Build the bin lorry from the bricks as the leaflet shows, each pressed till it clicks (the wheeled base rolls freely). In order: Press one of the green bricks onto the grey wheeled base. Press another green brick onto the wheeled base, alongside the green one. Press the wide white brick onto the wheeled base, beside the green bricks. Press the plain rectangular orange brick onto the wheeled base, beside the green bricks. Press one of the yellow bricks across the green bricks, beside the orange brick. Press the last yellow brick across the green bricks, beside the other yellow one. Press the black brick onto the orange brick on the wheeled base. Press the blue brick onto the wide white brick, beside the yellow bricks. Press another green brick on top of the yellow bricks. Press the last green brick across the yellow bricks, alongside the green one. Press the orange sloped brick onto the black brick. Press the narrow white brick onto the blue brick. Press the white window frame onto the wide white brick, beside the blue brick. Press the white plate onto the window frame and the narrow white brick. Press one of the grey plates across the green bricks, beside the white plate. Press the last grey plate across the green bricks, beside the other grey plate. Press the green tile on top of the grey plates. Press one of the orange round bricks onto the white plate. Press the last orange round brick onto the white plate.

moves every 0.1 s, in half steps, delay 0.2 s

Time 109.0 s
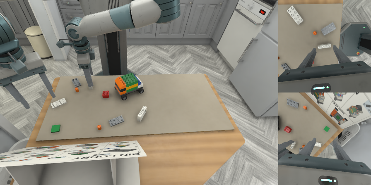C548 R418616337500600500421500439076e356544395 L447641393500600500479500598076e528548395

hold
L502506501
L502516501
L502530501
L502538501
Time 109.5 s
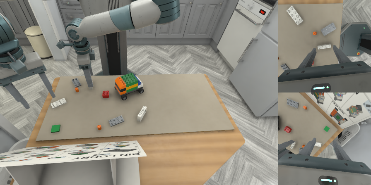C548 R418616337500600500421500439076e356544395 L447642393500600500478500598076e528548394

L502530501
L502516501500500500460
L502504501498500499460
L503500503498500499460
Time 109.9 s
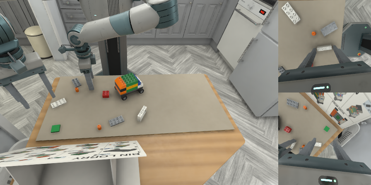C548 R418616337500600500421500439076e356544395 L447647393500600500478500598076e527552394

L503500503500500500490
L503496503500500500490
L504476501500500500490e509482502
L509448502e512462505
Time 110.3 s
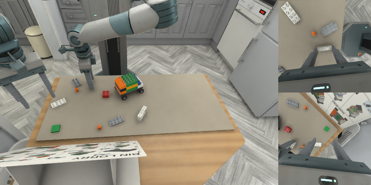C548 R418616337500600500421500439076e356544395 L447647393500600500478500598062e527552394

L528408500499496502500e537434512
L554380500500492500500e564422519
L591372500500488500500e600420530
L621382498501484498500e623432539
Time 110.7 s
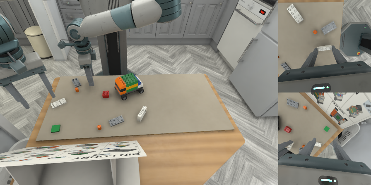C548 R418616337500600500421500439076e356544395 L449639393500600500478500597062e529547395

L647406497501478498500e644442551
L663428497501476498500
L675454498501474498500
L677474498501474498500
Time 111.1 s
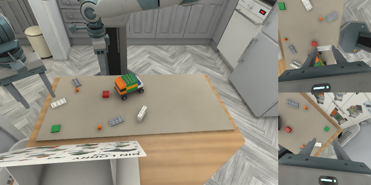C548 R418616337500600500421500439076e356544395 L468620392500600499468501595062e547535401

L667498498501476498500
L647518497501478498500e619522569
L609542499501484498500
L570556500
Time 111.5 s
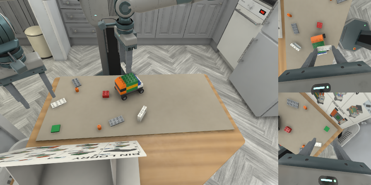C548 R418616337500600500421500439076e356544395 L496616391500600500455500590062e574532413

L536556501500494500500
L514546501
R499498502 L504530501
L500516503498500499500
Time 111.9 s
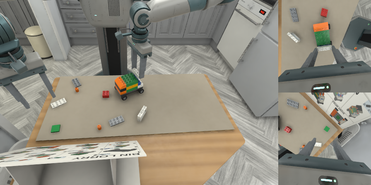C548 R419616337500600500421500439076e356544395 L508625391500600500450500587062e585538419

hold
hold
hold
hold
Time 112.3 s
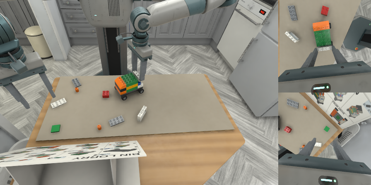C548 R418616337500600500421500439076e356544395 L508628391500600500450500586062e586540419

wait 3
L497500500
L494502498
hold
hold
L499502502
L499506502
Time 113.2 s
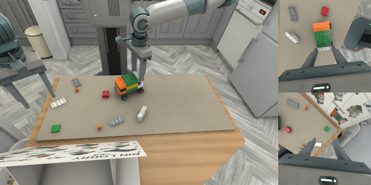C548 R418616337500600500421500439076e356544395 L507628390500600500450500586062e585540418

L500518503
L500526503
L500526503
hold
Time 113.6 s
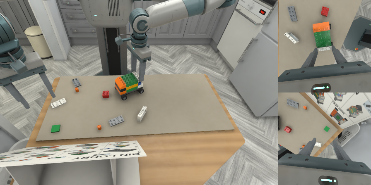C548 R418616337500600500421500439076e356544395 L507629390500600500450500586062e585541418

L503510503
L503502503
L505500504
hold
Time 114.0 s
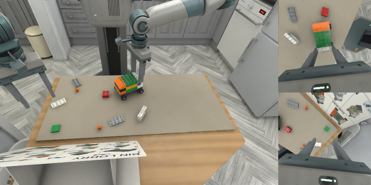C548 R418616337500600500421500439076e356544395 L507630390499600500450500586062e585542418

hold
hold
L500500503
hold
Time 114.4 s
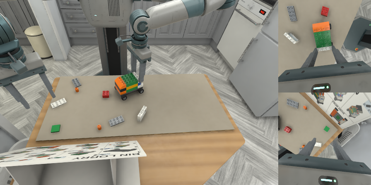C548 R418616337500600500421500439076e356544395 L507630390500600500450500586062e585542418

hold
L500500503500500500511
hold
hold
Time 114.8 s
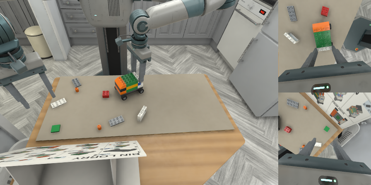C548 R418616337500600500421500439076e356544395 L507630390500600500450500586062e585542418

hold
R499500514 L500488500
R495506535 L500468500e497480503
R489520564 L502450488500508500500e496470505
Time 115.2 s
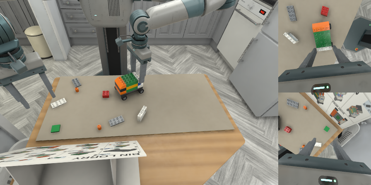C548 R418616337500600500421500439076e356544395 L507630391500600500450500586073e585542418

R484540593 L505442468500522500500
R481564606 L511450436500542500503
R484586601 L517464400500564500500
R488598581 L522482373498580499500
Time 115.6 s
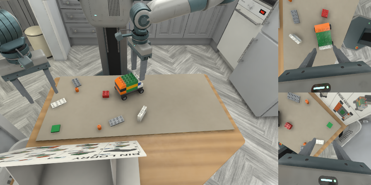C548 R417620347500600499421499439076e350545397 L508623388500600500455500590073e585538419

R492596553e478548508 L526502358498588499500
R495582532e490538502 L527520357498590499500
R497560516 L526538364498588499500
R501540508 L522556381498576499500e449552458
